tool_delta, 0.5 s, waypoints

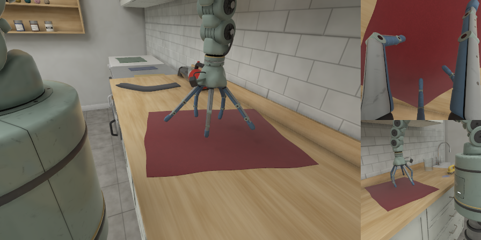R 102 307 566, 0 100 -1, 16 1 99, 134, tips 0 -73 191, 135 -44 169, 43 59 191, -43 59 191, -138 -45 166. Camera 1261, 1 47 88, 100 -3 0

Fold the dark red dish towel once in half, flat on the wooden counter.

R501506501499500503501t500500500i504499496m500501500r500501500l500500500
